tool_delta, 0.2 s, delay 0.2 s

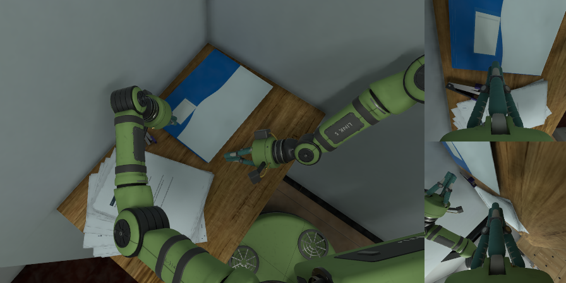R 39 777 240, -83 55 9, 55 83 -5, 2. L -129 770 352, 29 93 22, 96 -28 -6, 2. Camera 1589, -1 94 35, 100 1 0

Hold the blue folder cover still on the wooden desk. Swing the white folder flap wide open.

R495513526507501502498 L508491528512499517498
